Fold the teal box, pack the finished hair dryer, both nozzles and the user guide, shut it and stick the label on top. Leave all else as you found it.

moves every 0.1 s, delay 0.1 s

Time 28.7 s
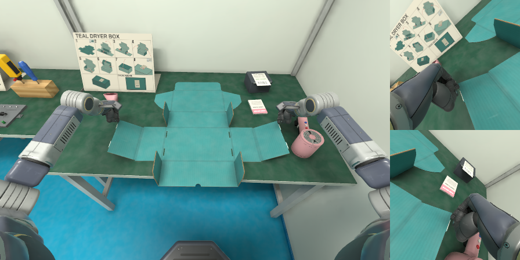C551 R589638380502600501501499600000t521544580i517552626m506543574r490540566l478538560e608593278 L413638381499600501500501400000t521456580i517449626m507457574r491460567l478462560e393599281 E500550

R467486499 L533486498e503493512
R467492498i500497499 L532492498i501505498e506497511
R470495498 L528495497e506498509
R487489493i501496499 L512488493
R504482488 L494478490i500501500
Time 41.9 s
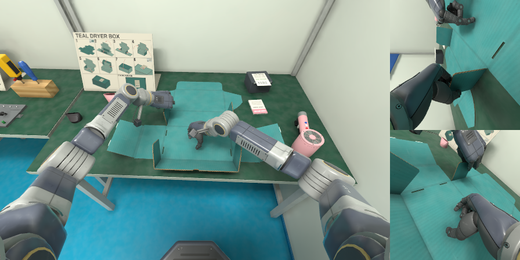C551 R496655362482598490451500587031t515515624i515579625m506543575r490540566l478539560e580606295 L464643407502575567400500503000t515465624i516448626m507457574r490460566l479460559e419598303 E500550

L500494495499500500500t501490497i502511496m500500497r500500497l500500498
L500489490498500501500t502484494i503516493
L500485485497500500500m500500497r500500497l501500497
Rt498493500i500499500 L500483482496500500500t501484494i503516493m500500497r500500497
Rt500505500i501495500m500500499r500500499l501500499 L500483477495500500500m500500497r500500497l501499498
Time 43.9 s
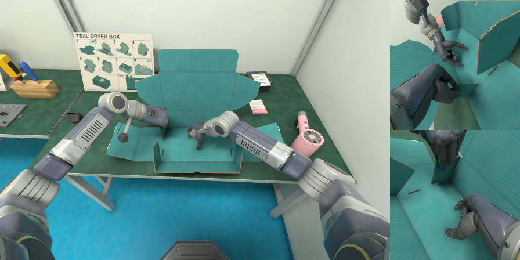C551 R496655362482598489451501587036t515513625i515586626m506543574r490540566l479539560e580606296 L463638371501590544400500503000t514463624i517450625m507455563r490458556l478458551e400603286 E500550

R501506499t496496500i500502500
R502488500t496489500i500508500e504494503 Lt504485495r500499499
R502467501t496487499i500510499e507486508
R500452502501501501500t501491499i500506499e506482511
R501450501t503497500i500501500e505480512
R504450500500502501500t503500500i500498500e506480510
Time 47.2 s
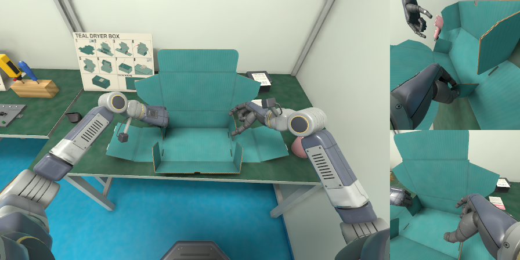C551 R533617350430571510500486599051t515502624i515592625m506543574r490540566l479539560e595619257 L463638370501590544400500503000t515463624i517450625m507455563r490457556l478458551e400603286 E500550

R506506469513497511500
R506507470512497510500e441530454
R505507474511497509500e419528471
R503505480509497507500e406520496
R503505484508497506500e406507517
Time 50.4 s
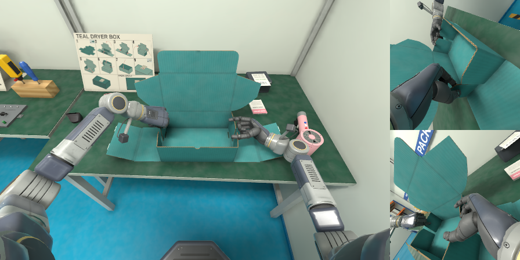C551 R536633364401511501501501600046t518504625i518588627m506543574r490540566l479539559e584625260 L463639371501590544400500503000t515466624i517451625m507455563r490457556l478458551e401603286 E500550

Rt497510500i497492499m500500497 L499480490t500507500i498486500m500501503r500501502l500501501
Rt497504500i497499499m500500497r500500497l501501497 L494472486498498499500t500516499i498474499m500501506r500503503l501502505e487491495
Rt496500500i497504500m500500497r500500497 L486475487495494498500t499516500i498476500r500502506l500501504
Rt495497500i497507500m500500497l500500498 L479483492493491497500t499508500i499486500m500500504r500501504l501502504
Rt495496500i497508500m500500497r499501498l500501498 L475490496492489497500m500500505l500501504
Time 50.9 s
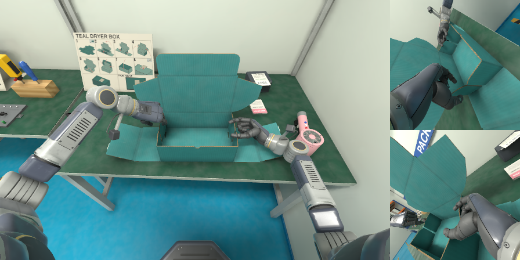C551 R536633363401511501501501600038t520509625i518581626m506543569r491540561l479540555e584626260 L457628365500592539400502495027t515482624i515425626m507456568r490460561l478460555e395600283 E500550

Rt495496500m500501499r499501499l499500500 L473494498492488497500t500499500m500501505r500500502l501501504
Rt496496499i497507499m500501501r499501501l500500501 L473495498492488496500r500500502
Rm500500503r500500502l500499502 L473495498492488496500m499500502r500500502e491495492
Rm500500503r500500503l501499502 L473495498491487496500r500500502l500500501
Rt495498500m500500503 L480496498493490498500r500500502
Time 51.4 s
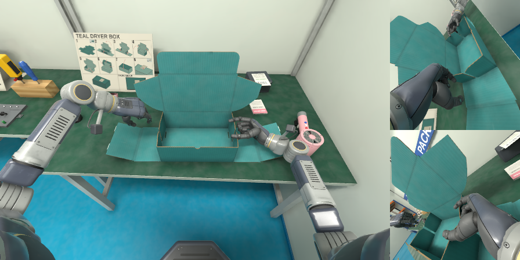C551 R536633363401511501501500600045t520505624i519587626m506544570r490540562l479539556e584625260 L441624363500598522405507468025t515481624i515425626m506456574r490460564l478461559e390598278 E500550

Rr500500502l500500502 L491498499497496499500r500500502
Ri496504499
Rm500500501r500500501 Lr500500501
Rr500500501
hold
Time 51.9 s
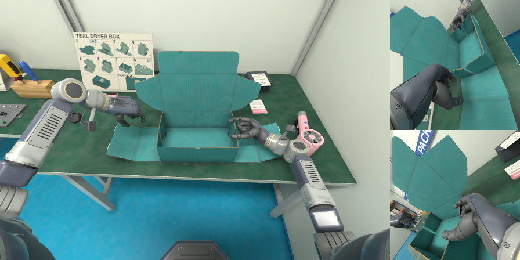C551 R536633363401511501501500600047t521503625i519587626m506544572r490540564l478539558e584625260 L440624363500598521406507467025t515481624i515425626m506456574r490460566l478461559e390597278 E500550

Rm500500501
Rl501500501 L501501502
hold
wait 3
Lt500503501i500496501m500500504r500500501
Lt500512502i501486502m500499520r500503512l501501504
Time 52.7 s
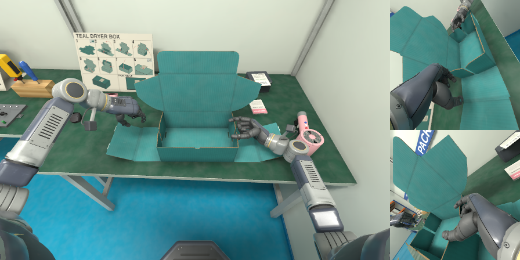C551 R536633363401511501501500600047t521503625i519587626m506544573r490540565l479539559e584625260 L440624363500598521406507467025t515481624i515425626m506456574r490460566l478461559e390597278 E500550

Lt500523501i501476500m498478543r498488541l501499526
Lt500526498i503476498m497445546r496461554l497476546
Lt501520497i506483497m499446530r497435541l492441540
Li505492498m500463509r499451518l492438517
Lm501481500r501474501l497462498
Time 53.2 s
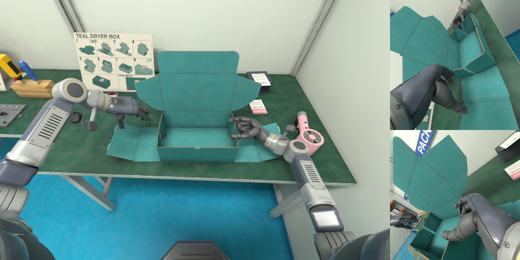C551 R536633363401511501501500600047t521503625i519587626m506544573r490540565l479539559e584625260 L440624363500598521406507467094t515510624i519396625m504406626r486414624l474424610e390597278 E500550

Lt500501500r501487498l500485494
L499500500500499500500t500496501i500504501m500504499r500498498l501508503
L489502499498493499500t500488501i500512501m500511499r500508499l500505503
L479504498496486497500t500487502i500512501m500511500r500510499l500506503
L475504498495483497500t500488501i500512500m500511500r500511500l500504502
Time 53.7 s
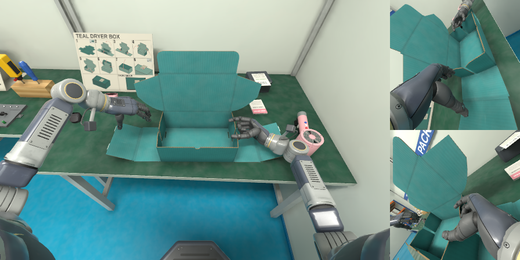C551 R536633363401511501501500600047t521503625i519587626m506544573r490540565l479539559e584625260 L435625363500598518410508457084t515504624i521405626m504405625r487405622l472406607e389599275 E500550

L475504499495483497500i500504500m500505500r500504500
L475505499496483497500i500505500m500505500r500505500e495502486
L474505498496483497500t500498498e495501486
L474504498495483497500t500503500i500503500m500503500e496501488
L475505498495483496500t500495500i500506500m500504500e497502490
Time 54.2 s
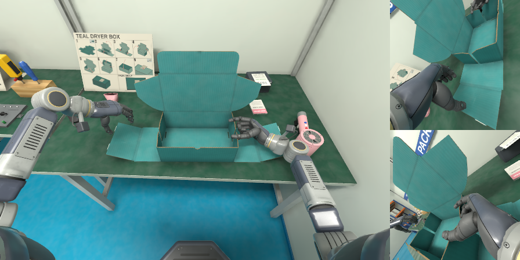C551 R536633363401511501501500600047t521503625i519588626m506544573r490540565l479539559e584626260 L422628362501599510427508432068t515495625i521412625m504412625r488412622l472410609e387600268 E500550

L475505499495483497500t500499500i500501500m500501500
L475504499495483497500t500492500i500503500m500501500
L475504498496483497500t500501499i500497500m500498500
L476505498496483497500t500501499
L480507498496483498500
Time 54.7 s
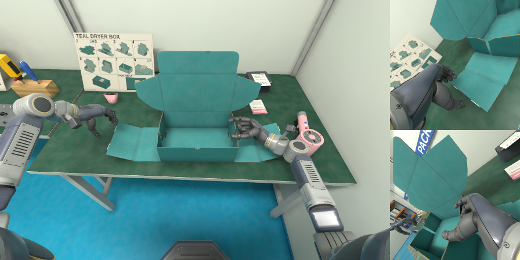C551 R536633363401511501501500600047t521503625i519588626m506544573r490540565l479539559e584626260 L408631360506600502454505411063t515492625i521414626m504413625r488412622l472410609e386601263 E500550

L485510498497483499500
L491514498497483499500e501505491
L495516498498482500500
L498519498498482500500
L500524498499484500500
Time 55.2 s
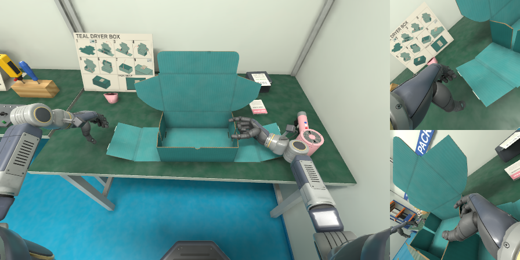C551 R536633364401511501501500600047t521503625i519588626m506544573r490540565l479539559e584626260 L401639359509600499490500401066t515494624i521413625m504413625r488412622l472410609e388606259 E500550

L501532499499490501500
L502536499499496501500
L502524500500499500500
L501508500
hold
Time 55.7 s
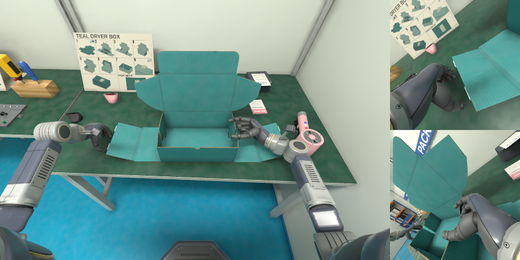C551 R536633363401511501501500600047t521503625i519588626m506544573r490540565l479539559e584625260 L402652359509600500500500400067t515494624i521413625m504413625r488412622l472410609e393612256 E500550

hold
hold
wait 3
L512497499e499499499
L522494498
L521487498
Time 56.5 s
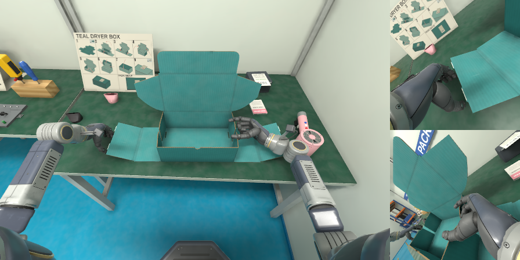C551 R536633363401511501501500600047t521503625i519588626m506544573r490540565l479539559e584625260 L406651358509600500499500400067t515494624i521413625m504413625r488412622l472410609e393612256 E500550

L518481499
L520480499
L522482500i502501500
L520489500500504498500
L518497500501508496500i502501500
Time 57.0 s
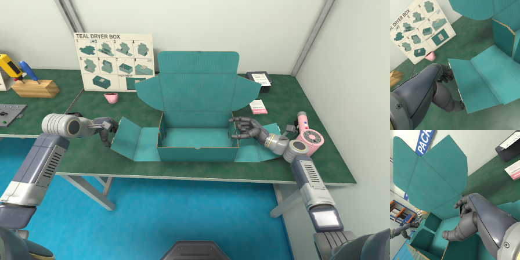C551 R536633364401511501501500600047t521503625i519588626m506544573r490540565l479539559e584626260 L416642358510599500498500400067t515494624i521412625m504412625r488412622l472410609e393611259 E500550

L517501499501509494500
L516500499501510494500
L514495499502513495500e496496502
L513490499503517495500
L512487499504518494500
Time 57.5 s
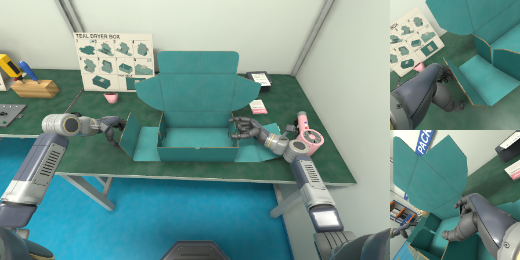C551 R536633363401511501501500600047t521503625i519588626m506544573r490540565l479539559e584625260 L424639358520598500475505403066t515494624i522413625m504412625r488412622l472410609e392610260 E500550

L512486499504518494500
L515485500504518495500
L517484501505517496500
L518484500505517496500
L518484500505518497500
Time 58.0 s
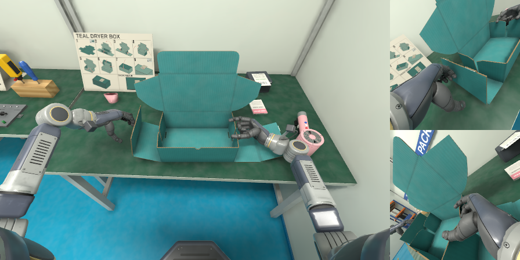C551 R536633363401511501501500600048t521503625i519588626m506544573r490540565l479539559e584625260 L433630358530595500443518420066t515494624i521414625m504412625r488412622l472410609e392608265 E500550

L517484501506518497500
L518486501506517496500
L520489501505516497500e502493515
L521493501505516498500e502493515
L522496501506516498500i500499500
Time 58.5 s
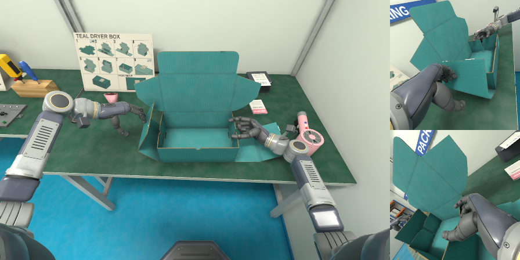C551 R536633363401511501501500600048t521503625i519588626m506544573r490540565l479539559e584625260 L444624358535594500422529445066t515494624i521414625m504412625r488412622l472410609e393605273 E500550

L522496501506515499500
L522495501506515499500i500498500
L522496501506515499500
L521500501505515499500
L520503501505514500500
